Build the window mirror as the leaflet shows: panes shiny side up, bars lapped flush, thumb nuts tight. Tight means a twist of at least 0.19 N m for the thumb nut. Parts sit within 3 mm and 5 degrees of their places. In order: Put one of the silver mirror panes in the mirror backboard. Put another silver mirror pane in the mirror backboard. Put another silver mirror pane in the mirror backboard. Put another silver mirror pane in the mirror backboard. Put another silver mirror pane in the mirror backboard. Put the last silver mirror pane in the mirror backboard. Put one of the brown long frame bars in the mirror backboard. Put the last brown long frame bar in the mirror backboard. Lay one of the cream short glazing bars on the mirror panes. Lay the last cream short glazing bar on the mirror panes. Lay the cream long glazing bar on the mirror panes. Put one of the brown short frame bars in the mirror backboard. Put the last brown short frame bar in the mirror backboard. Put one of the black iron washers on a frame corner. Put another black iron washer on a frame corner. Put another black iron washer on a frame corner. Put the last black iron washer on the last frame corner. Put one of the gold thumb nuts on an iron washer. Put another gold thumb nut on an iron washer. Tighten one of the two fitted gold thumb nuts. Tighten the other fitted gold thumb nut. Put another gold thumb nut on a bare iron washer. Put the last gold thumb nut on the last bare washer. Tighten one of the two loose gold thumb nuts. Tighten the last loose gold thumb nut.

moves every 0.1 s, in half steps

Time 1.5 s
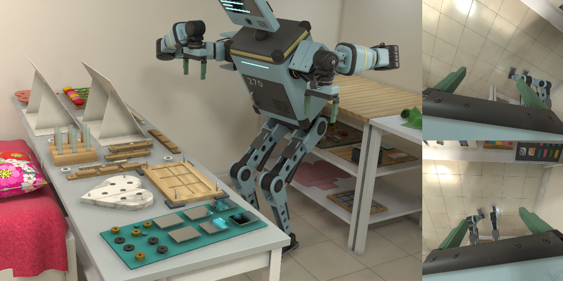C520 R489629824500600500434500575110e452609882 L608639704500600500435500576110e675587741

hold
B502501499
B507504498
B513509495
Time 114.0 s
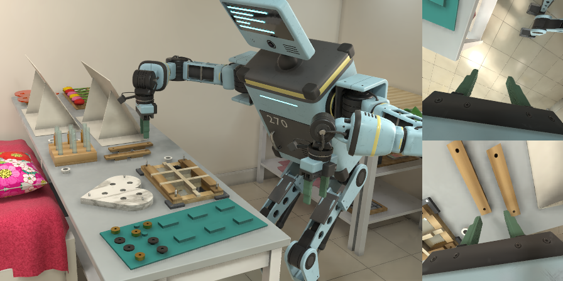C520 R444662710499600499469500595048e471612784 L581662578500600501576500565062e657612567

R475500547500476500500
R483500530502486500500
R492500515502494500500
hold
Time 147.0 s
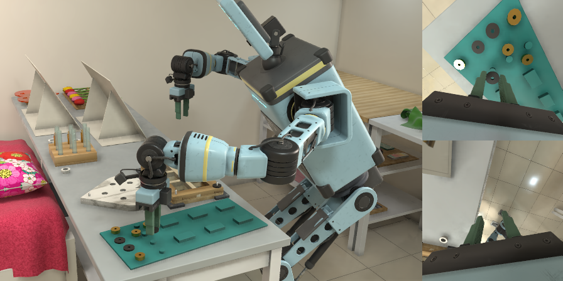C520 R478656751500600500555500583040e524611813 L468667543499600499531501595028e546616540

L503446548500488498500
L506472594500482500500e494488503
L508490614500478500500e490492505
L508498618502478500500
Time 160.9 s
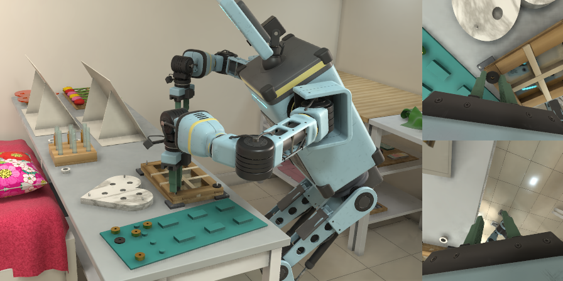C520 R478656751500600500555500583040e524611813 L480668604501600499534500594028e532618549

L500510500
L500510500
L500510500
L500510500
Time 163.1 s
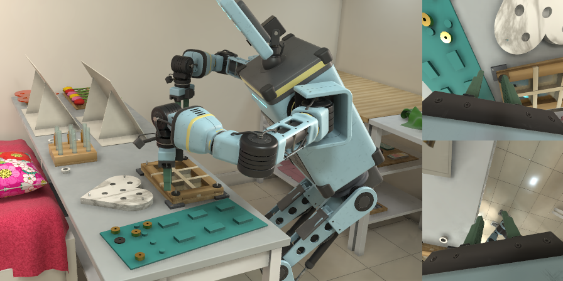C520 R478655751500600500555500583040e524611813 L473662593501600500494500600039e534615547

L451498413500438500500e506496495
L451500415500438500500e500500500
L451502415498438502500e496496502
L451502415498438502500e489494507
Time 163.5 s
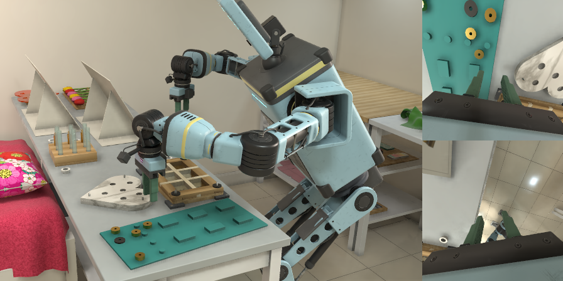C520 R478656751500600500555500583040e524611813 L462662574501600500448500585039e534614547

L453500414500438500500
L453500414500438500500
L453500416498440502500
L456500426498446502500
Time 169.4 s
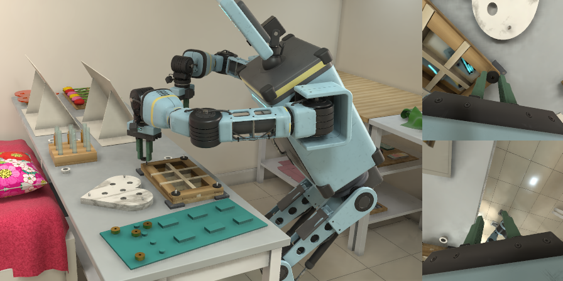C520 R478656751500600500555500583040e524611813 L450667660501600500414500550026e502617603

L505502510
L505502510
L505502508
L505506508
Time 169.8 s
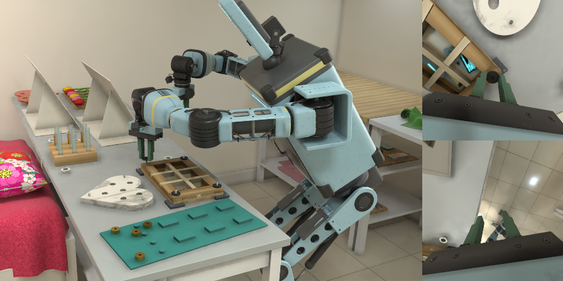C520 R478656751500600500555500583040e524611813 L451667662500600500414500550026e501617603

L502508504
L500510502
L500510500
L500512500
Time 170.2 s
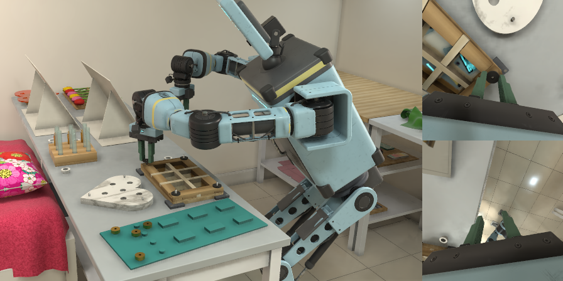C520 R478656751500600500555500583040e524611813 L451670662501600500414501550026e502619604

L500512500500500502500
L500510500
L500510500
L500510498
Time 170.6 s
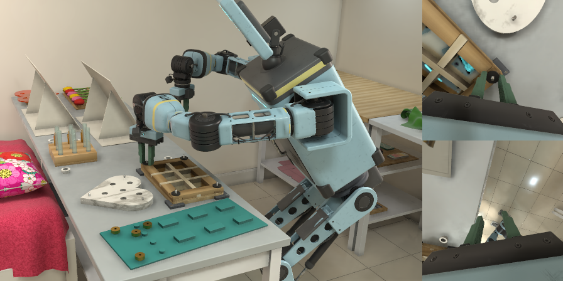C520 R478656751500600500555500583040e524611813 L452672662500600500414500550026e502620603

L500508500
L500502500
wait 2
L500502500500500500515
L500502500500500500510
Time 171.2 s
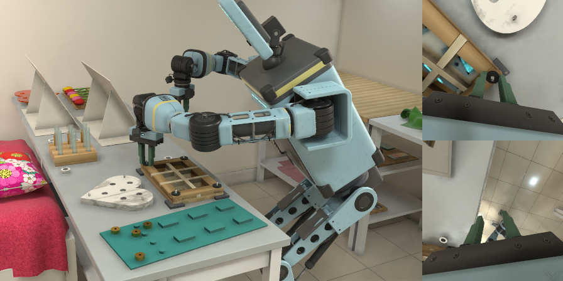C520 R478656751500600500555500583040e524611813 L451672662500600500414500550034e502620604

hold
hold
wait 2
L500482500
L502462496
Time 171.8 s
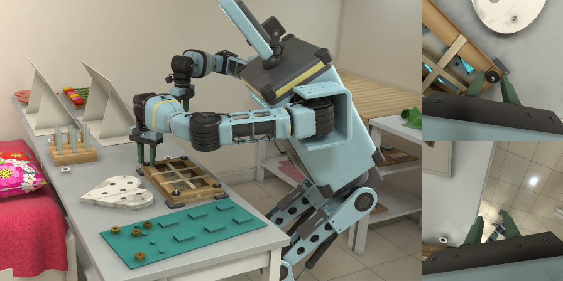C520 R478656751500600500555500583040e524611813 L452671662500600500414500550036e502620604

L502450480500506500500
L505452455500510500500e506472457
L510472421500514500500e514482426
L511492390500514500500e524494405
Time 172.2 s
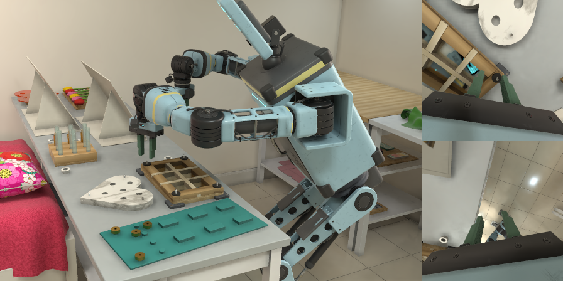C520 R478656752500600500555500583040e524611813 L453662652499600500417500556036e503615594

L513500378500514498500
L515498376500516498500
L515500378500516500500
L513500378500514500500
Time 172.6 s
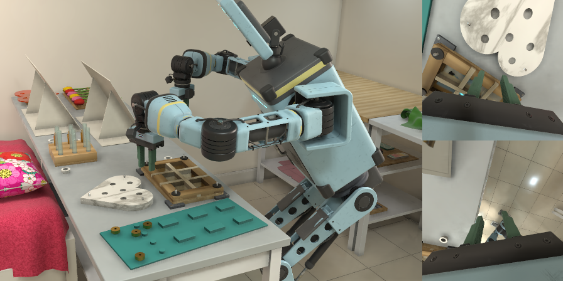C520 R478656751500600500555500583040e524611813 L455662628500600500424500564036e512616572

L513500378500514500500e549496427
L513502378500516498500e555494430
L515500378500516498500e554496438
L516500380498514500500e552496444
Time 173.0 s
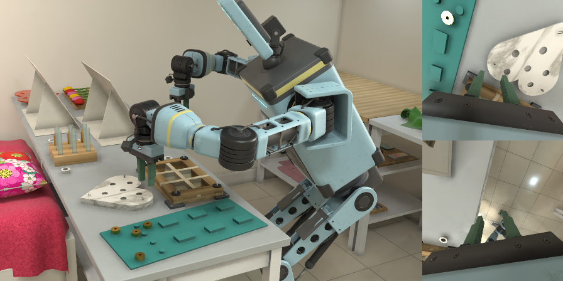C520 R478656751500600500555500583040e524610813 L458662601500600500432500573036e523615556

L514500380498514500500e553494450
L514500384500514500500
L511500398500512500500
L510502419498510500500
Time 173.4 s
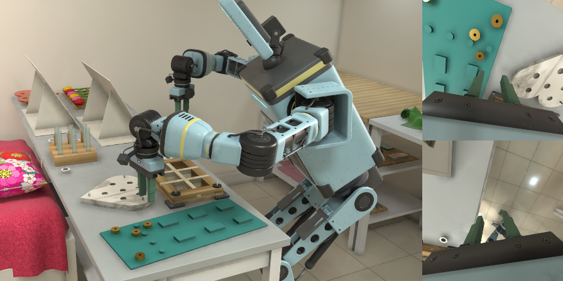C520 R478655751500600500555500583040e524611813 L461662575500600501440499580036e534615547

L506500443498508500500
L504500463
L502500482500502498500
hold
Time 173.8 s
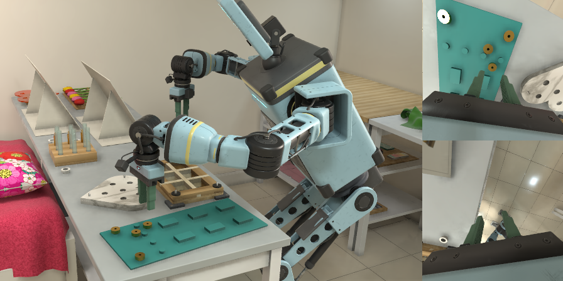C520 R478656751500600500555500583040e524611813 L462662564500600500444500583036e537615545

hold
hold
L500532502
L500562502500502502500
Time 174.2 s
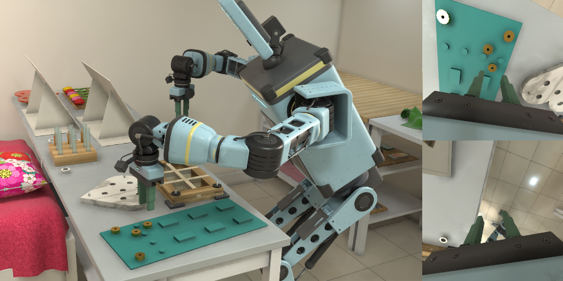C520 R478655752500600500555500583040e524611813 L462664564501600500444500583036e537616545

L502566500e506520497
L500554500
L500540502
L500528500
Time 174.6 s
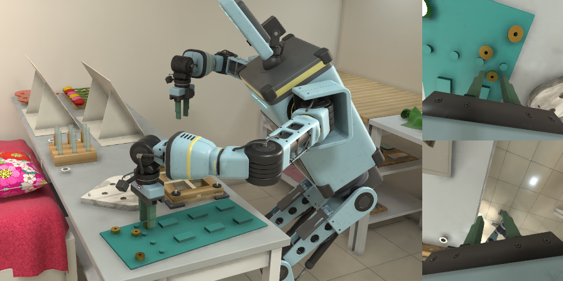C520 R478656751500600500555500583040e524611813 L462676564500600500445500584036e537620545

L500512500
L500504500
L500500500
L500500500498500500464
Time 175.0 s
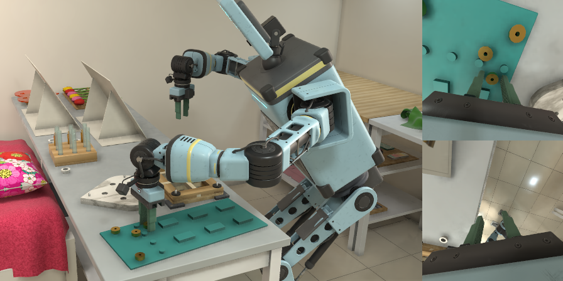C520 R478656751500600500555500583040e524611813 L462679564500600500445500583036e537621545

hold
L500500500500500500500
hold
hold
hold
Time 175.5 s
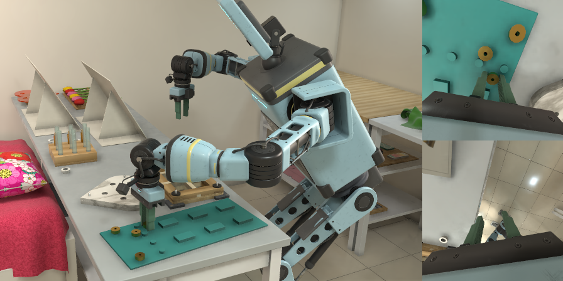C520 R478656751500600500555500583040e524611813 L462679564500600500445500584025e537621545

L500482500
L500464500
L500446500
L499436506500498500500
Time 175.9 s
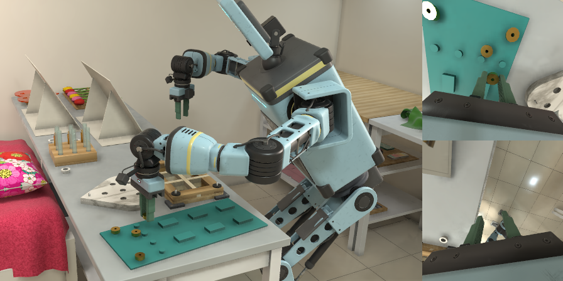C520 R478656751500600500555500583040e524611813 L462670564499600500445500583025e537618545

L495438531500492500500
L492452561500486500500e477478514
L487474588500484498500e465486526
L485492604500484498500e457500535
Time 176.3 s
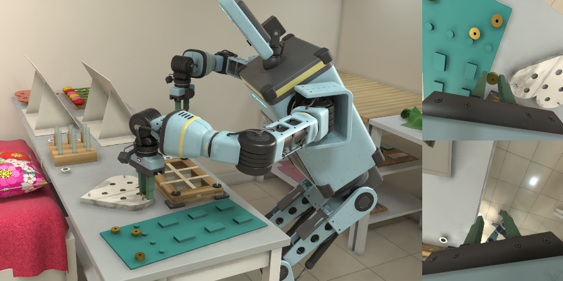C520 R478656751500600500555500583040e524611813 L460661579500600499436501577025e532614548

L483500610500484500500e452504541
L484500612502484500500e452500545
L484500612502484500500
L483500610500484500500
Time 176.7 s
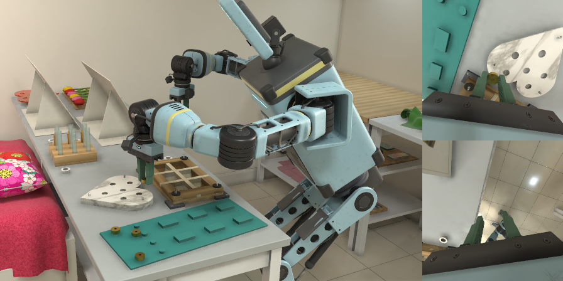C520 R478655751500600500555500583040e524611813 L457661604500600499427501569025e521615559

L483500610500484500500
L484500612500484500500
L484500612500484502500e455498573
L483500610502484502500e458494577
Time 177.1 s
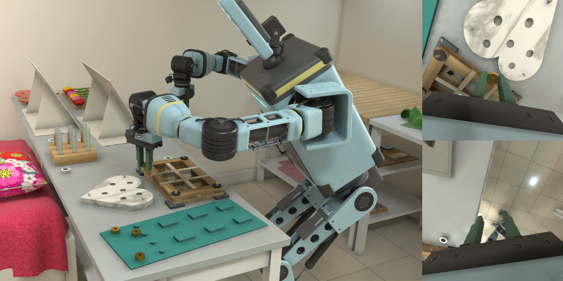C520 R478655751500600500555500583040e524610813 L454661626500600499420501560025e511615574

L483498610502484500500
L485500610500484500500
L487502604500484502500
L487508590500486502500
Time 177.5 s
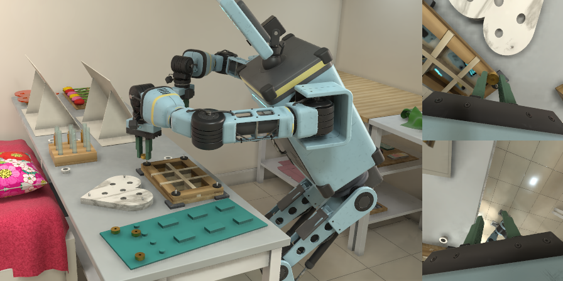C520 R478656752500600500555500583040e524611813 L450662652500600500412500548025e503615594

L490520559500492500500
L495530531
L499520510
L500506502
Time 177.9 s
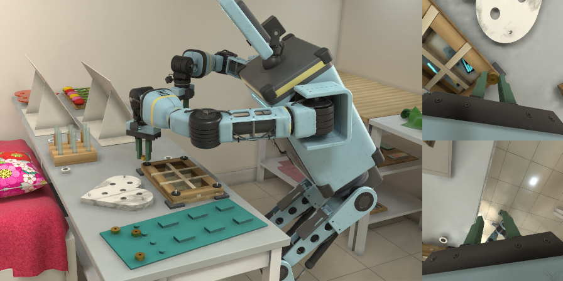C520 R478656751500600500555500583040e524611813 L450666658500600499411500546025e502617602

L500500500
hold
L500500500500498500500
L502500504e500494500
L505500508e498494502
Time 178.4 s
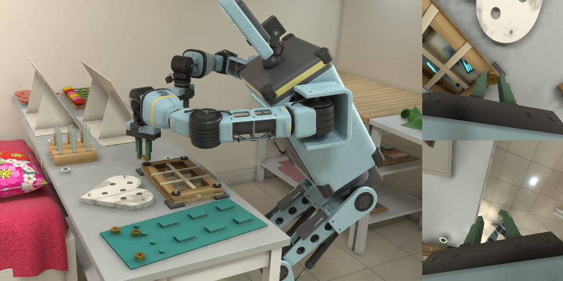C520 R478656751500600500555500583040e524610813 L450666658500600499411500546025e502617602

L505500512
L505502512
L503500510
L505502510
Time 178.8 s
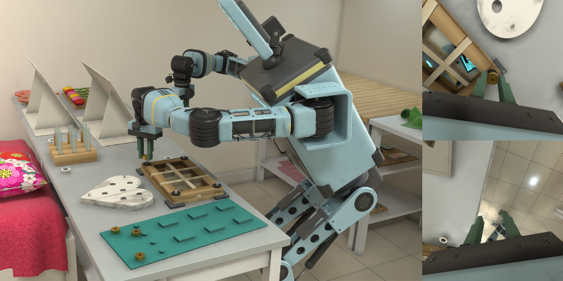C520 R478655751500600500555500583040e524611813 L451666661500600499411500546025e501617603

L505502508500500502500
L503504508
L500508504
L500510500
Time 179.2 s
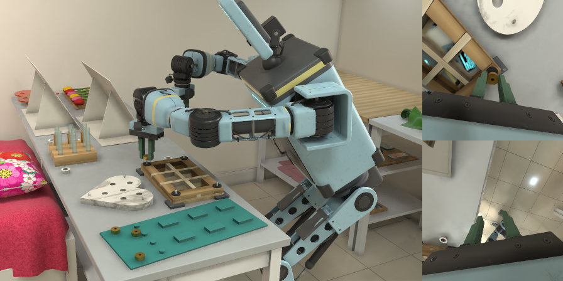C520 R478656751500600500555500583040e524611813 L451667662499600499411500546025e501618604

L500512500
L500512500
L500512500
L500510500
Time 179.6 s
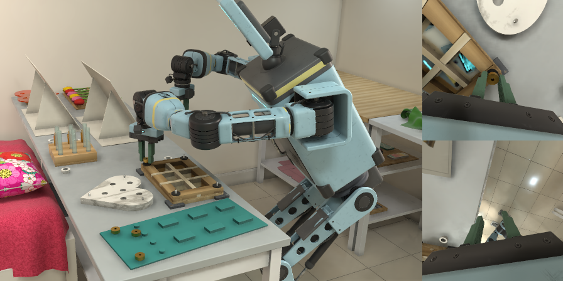C520 R478656751500600500555500583040e524611813 L451670662499600499411500546025e502619604

L500500500
hold
hold
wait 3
L500500500500500500514
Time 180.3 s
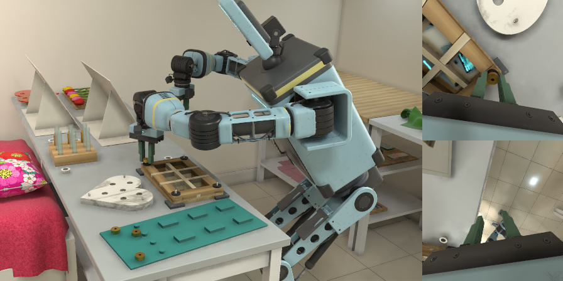C520 R478656751500600500555500583040e524611813 L451670662499600499411500546026e502619604

L500500502500500500511
hold
L500500500
hold
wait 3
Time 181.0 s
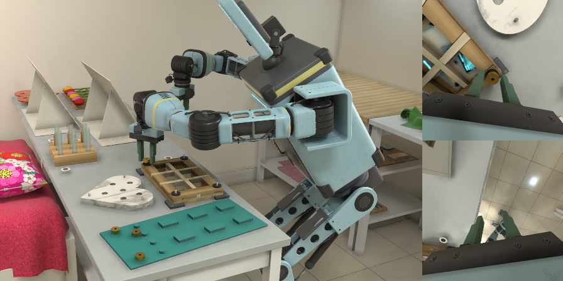C520 R478656751500600500555500583040e524611813 L452670662499600499411500546036e502619604

L500484500
L500468496500502500500
L501462474500508500500
L503466447500514500500
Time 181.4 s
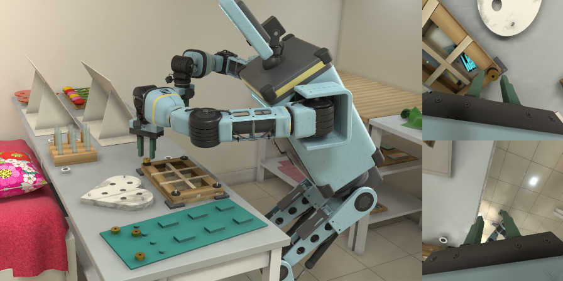C520 R478656752500600500555500583040e524611813 L452665662499600499412500547036e502617602

L505480415500518500500
L505492391500518500500e523498411
L506500381500518498500e532500406
L506500381500518498500e537500412
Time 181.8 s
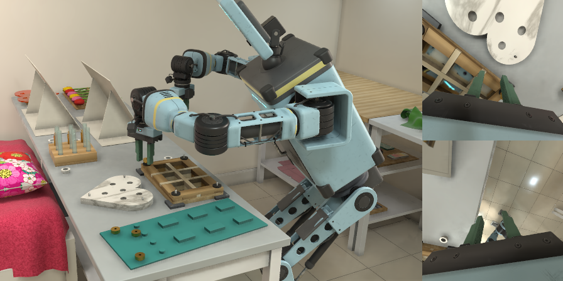C520 R478655751500600500555500583040e524611813 L452662638499600499420500560036e506616583

L506500381500520498500e540496417
L506500381500520500500
L506500381500518500500
L506500381500518498500
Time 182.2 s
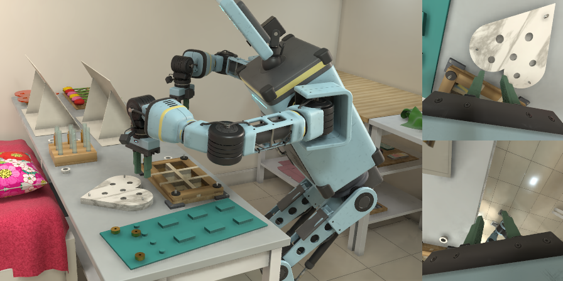C520 R478656751500600500555500583040e524611813 L454662611499600500429499571036e516616566

L506500381500518498500
L506500381500518500500e543492449
L506502381498520500500e542490455
L506500383498520500500e540494462
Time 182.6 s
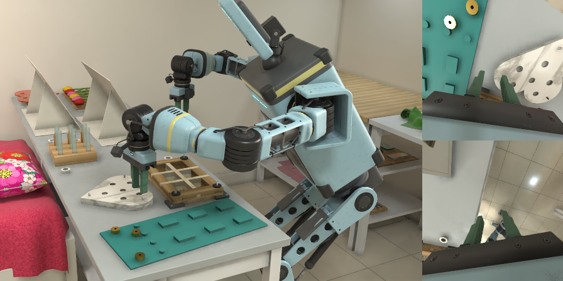C520 R478655751500600500555500583040e524611813 L455662585500600500441500580036e525615554

L506500385500518500500e535496468
L506500389500516500500e528496475
L506500405500514500500e520496482
L504500425498512500500e513496489
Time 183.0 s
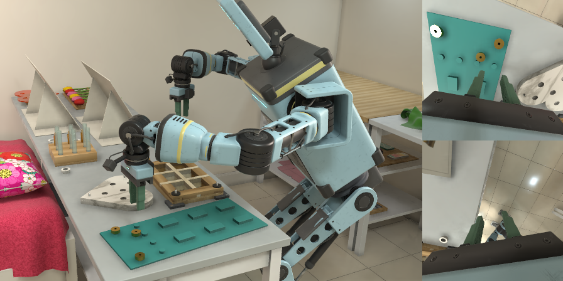C520 R478656751500600500555500583040e524611813 L456662561500600501451499587036e532614549

L503500447498510500500e507496493
L501500468
L500500484500502500500
hold
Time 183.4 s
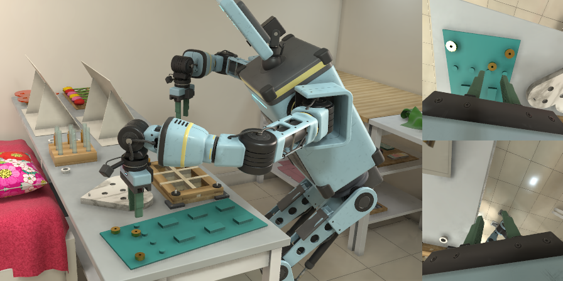C520 R478656751500600500555500583040e524611813 L456662553500600500456500590036e533613548

hold
hold
L500524500
L498548500498502500500
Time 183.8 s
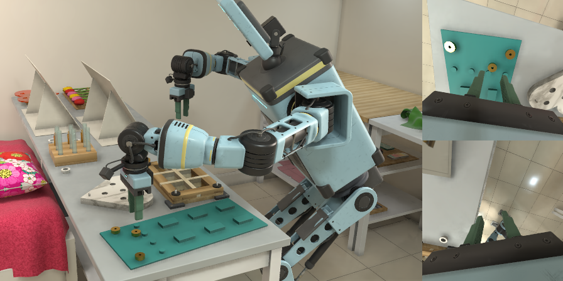C520 R478655752500600500555500583040e524611813 L456664553500600500456500590036e533614548

L498556500
L500548502
L500540500
L500534500
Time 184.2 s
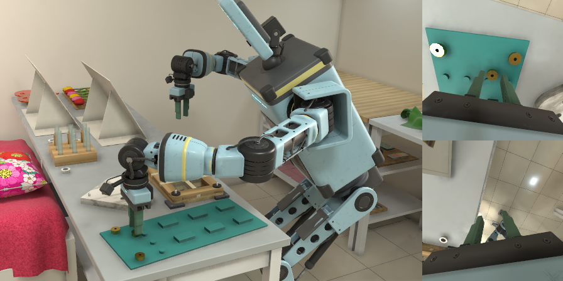C520 R478656751500600500555500583040e524611813 L456675553500600499456501590036e533619548

L500526500
L500518500
hold
hold
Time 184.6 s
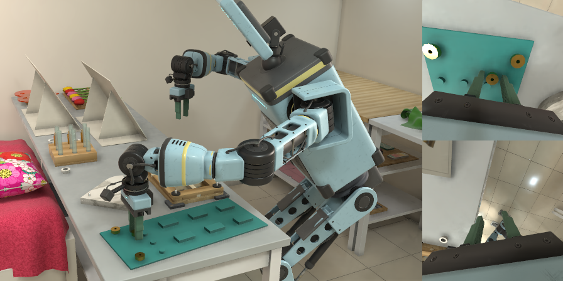C520 R478656751500600500555500583040e524611813 L456679553500600499456501590036e533621548

L500500500500500500465
hold
hold
hold
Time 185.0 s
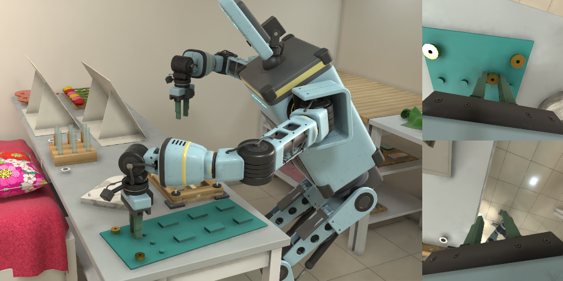C520 R478656751500600500555500583040e524611813 L456679553500600499456501590024e533621548

hold
hold
R493502473500494500496 L500480500
R484504443500488500500 L500460500
R476506420500482500500 L498438500500498500500e496470498
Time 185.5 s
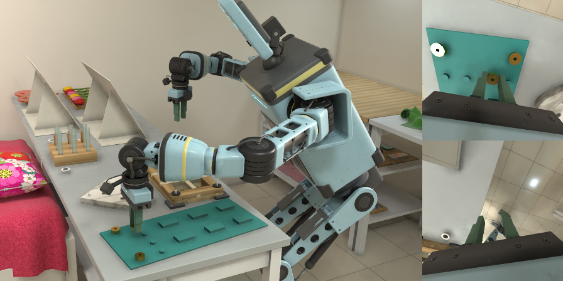C520 R475656743500600500550500587036e518612810 L456673553500600499456501590024e533619548

R472508404500478500500 L503428508500492500500e500464496
R469508397500478500500 L518438540500476500500e513472489
R469508393500476500500 L536462575500462500500
R468508389498476500500 L546482598500458500500
